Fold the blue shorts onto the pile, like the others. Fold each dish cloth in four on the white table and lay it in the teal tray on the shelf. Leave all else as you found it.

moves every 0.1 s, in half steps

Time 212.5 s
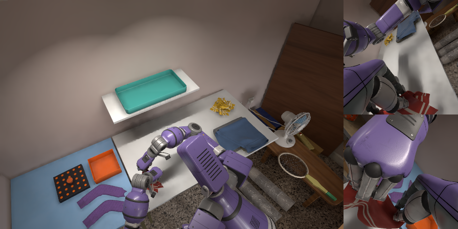C547 R451782404485598514423498436000t515537626i521552626m502551626r487548622e525766459 L467782388486598514436502423001t515466625i522449626m504451627r488453622e448771301

hold
hold
hold
hold
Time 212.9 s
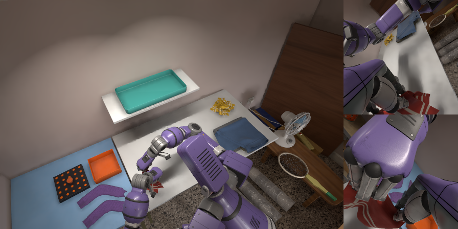C547 R451782404485598514423498436000t515537626i521552626m502551626r487548622e525766459 L467782388486598514436502423001t515466625i522449626m504451627r488453622e448771301

hold
hold
hold
hold
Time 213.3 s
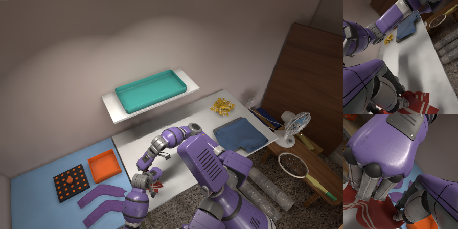C547 R451782404485598514423498436000t515537626i521552626m502551626r487548622e525766459 L467782388486598514436502423001t515466625i522449626m504451627r488453622e448771301

hold
hold
hold
hold
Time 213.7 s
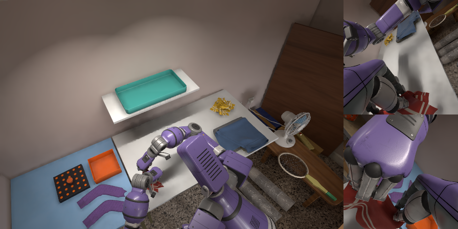C547 R451782404485598514423498436000t515537626i521552626m502551626r487548622e525766459 L467782388486598514436502423001t515466625i522449626m504451627r488453622e448771301

hold
hold
hold
hold
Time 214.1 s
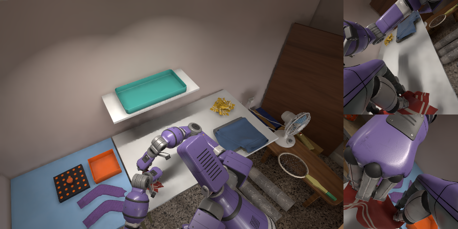C547 R451782404485598514423498436000t515537626i521552626m502551626r487548622e525766459 L467782388486598514436502423001t515466625i522449626m504451627r488453622e448771301

hold
hold
hold
hold
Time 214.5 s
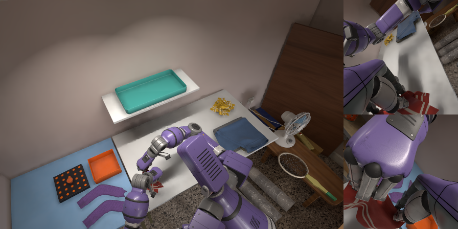C547 R451782404485598514423498436000t515537626i521552626m502551626r487548622e525766459 L467782388486598514436502423001t515466625i522449626m504451627r488453622e448771301

hold
hold
hold
R500498500 L500496500
R500488500e500496496 L502488500e500500506
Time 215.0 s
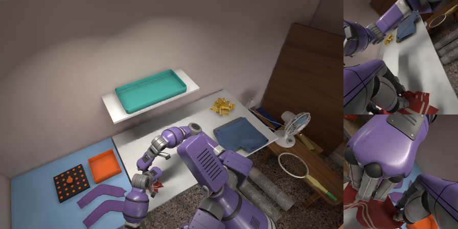C547 R451781404485598514423498436000t515537626i521552626m502551626r487548622e525766459 L467781388486598514436502423001t515466625i522449626m504451627r488453622e448771301

R500478500e497492492 L502476500502498502500e501498510
R500468500e497484492 L502468498e505488510
R500462500502500502500e499478490 L500460498500500502500e505478510
R500452500e499468488 L500452500e505468512
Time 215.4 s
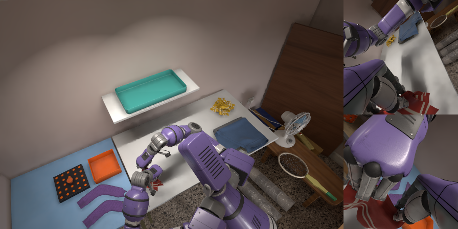C547 R451774404485598515423498436000t515537626i521552626m502551626r487548622e524762457 L467774387485598515436502423001t515466625i522449626m504451627r488453622e449769303

R500446500e499464488 L500446500e505464514
R500444502e499460488 L500444500e505462514
R500450502e499460490 L500448500e505460510
R500458500e501464492 L500454500e504464506
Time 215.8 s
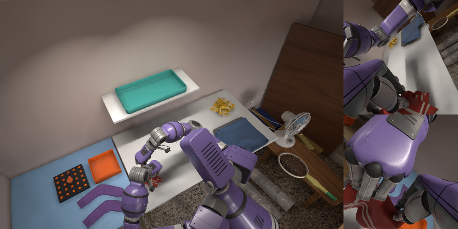C547 R451762404484598515423498436000t515537626i521552626m502551626r487548622e524754455 L467762388485598515436502423001t515466625i522449626m504451627r488453622e450761306

R500460500e501466492 L502458498e504466504
R500458500e501466492 L500460498e504466504
R500462500e502468494 L500462500e504466504
R498462502e502466494 L500460500e504466504
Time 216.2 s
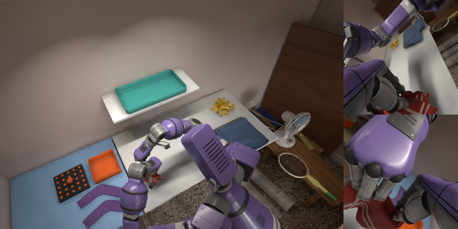C547 R451754404485598515423498436000t515537626i521552626m502551626r487548622e524747453 L468754387485598515436502423001t515466625i522449626m504451627r488453622e451754307

R498462502e502466494 L500460500e504466504
R500460500e502466494 L500460500e504464504
R500460500e502464494 L500458500e504464502
R500466500e504468494 L500464498e504468502
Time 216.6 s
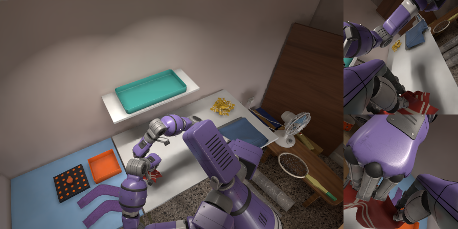C547 R451746404484598515423498436000t515537626i521552626m502551626r487548622e525739452 L467746388485598515436502423001t515466625i522449626m504451627r488453622e451746308

R500460500e504464494 L500460498e506464502
R500456500e503460492 L502454500e506460502
R500454500e503458492 L502452500e506456502
R500456502e503460492 L502456500e506458502
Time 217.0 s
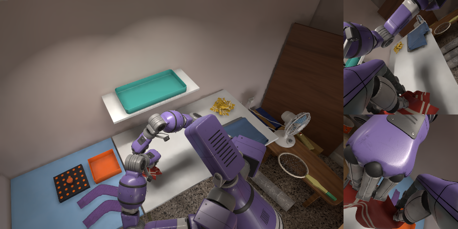C547 R451737404485598515423498436000t515537626i521552626m502551626r487548622e525731450 L468736387485598515436502423001t515466625i522449626m504451627r488453622e453738309

R500456502e505460492 L500458500e508460501
R500456500e505458492 L500454500e510458499
R500458500e507458491 L500456498500500502500e510458499
R500456500e507458489 L500456498e510458499
